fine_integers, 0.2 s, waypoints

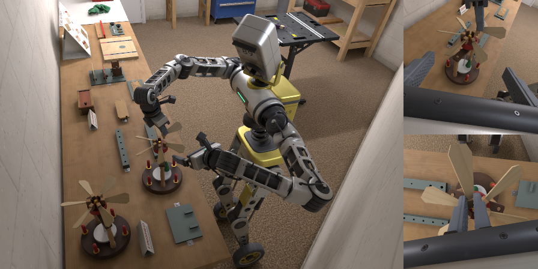R 455 31 283, -32 -11 -94, -35 94 1, 11. L 404 217 337, 32 -82 -47, -93 -36 0, 110. Base. Camera 636 944 1101, -26 -70 -67, -95 31 5
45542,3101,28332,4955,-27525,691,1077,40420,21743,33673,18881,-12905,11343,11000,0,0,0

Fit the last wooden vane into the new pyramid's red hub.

45416,3094,27208,5066,-27551,688,0,40422,21732,33640,18886,-12905,11335,11000,1,2,3
